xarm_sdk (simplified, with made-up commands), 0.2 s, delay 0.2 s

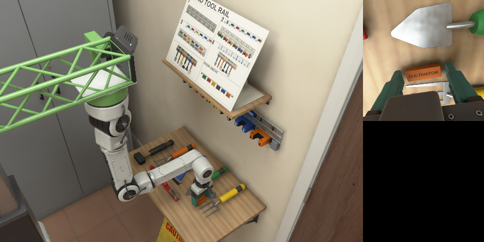R 651 -121 21, -1 0 -100, 99 10 -1, 74. Base. Camera 54 -841 1375, 41 61 -68, 83 -56 0
arm.set_servo_cartesian([650.9, -121.0, 21.1, -179.6, 0.2, 96.0])
arm.set_gripper_position(668)
base.move(0.0, 0.0, 0.0)

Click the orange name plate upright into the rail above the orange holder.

arm.set_servo_cartesian([650.7, -121.3, 19.3, -180.0, -0.2, 96.0])
arm.set_gripper_position(306)
base.move(0.1, 0.0, 0.0)
